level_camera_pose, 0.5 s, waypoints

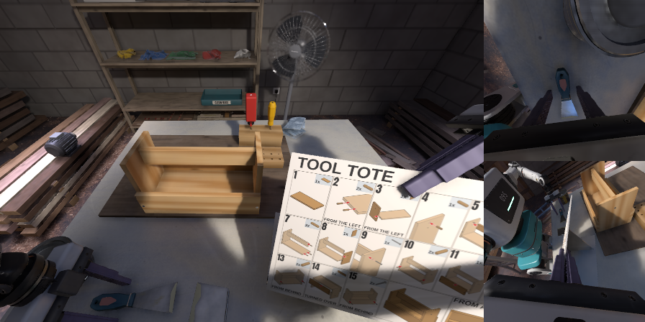R 271 230 188, -72 66 -22, 21 50 84, 3. L -280 509 88, 35 94 2, -6 0 100, 62. Base. Head 0 43. Camera 531, 0 68 73, 100 0 0
R568558297428566478521550584003 L430627272535594502494500600062 B500500500 E500500

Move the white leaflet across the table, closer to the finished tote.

R553562289437566460497550587000 L430628272534594502494500600062 E501500
